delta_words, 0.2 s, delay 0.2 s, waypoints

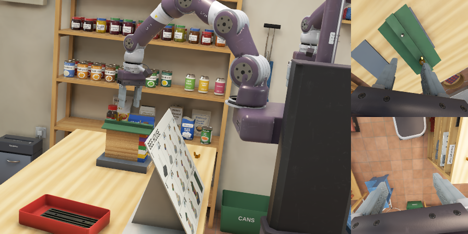R 505 254 1747, 0 100 0, -100 0 1, 94. L -133 381 1700, -2 100 0, -84 -1 -54, 50. Base. Camera 611, 2 24 97, 99 -10 0

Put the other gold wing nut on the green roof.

R away 1 tipaway 0 L right 97 down 5 away 46 tipaway 0 B500500500
